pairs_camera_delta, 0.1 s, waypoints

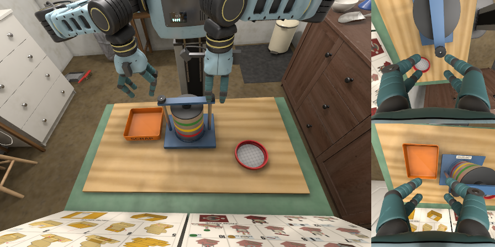R -139 -110 542, 9 58 81, 100 -7 -6, 43, tips 19 -28 131, 19 31 132, -19 31 132, -19 -31 132. L 88 -94 488, 9 59 81, 16 -81 57, 43, tips 19 29 131, 19 -31 131, -19 -31 131, -19 31 131. Base. Camera 1404, -9 -58 -81

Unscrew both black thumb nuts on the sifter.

R: position x=+52 y=+17 z=-30 rotation rx=-0.6 ry=+0.1 rz=-0.7 grip=-19 thumb thumb_x=+0 thumb_y=+5 thumb_z=-1 index index_x=+0 index_y=-8 index_z=-1 middle middle_x=+0 middle_y=-8 middle_z=-1 ring ring_x=+0 ring_y=+8 ring_z=-1 | L: position x=-1 y=-2 z=+5 rotation rx=+3.0 ry=+18.9 rz=+26.2 grip=-23 thumb thumb_x=+0 thumb_y=-7 thumb_z=-1 index index_x=+0 index_y=+10 index_z=-2 middle middle_x=+0 middle_y=+10 middle_z=-2 ring ring_x=+0 ring_y=-10 ring_z=-2 | base forward=+0 left=+0 turn_left=+0.0
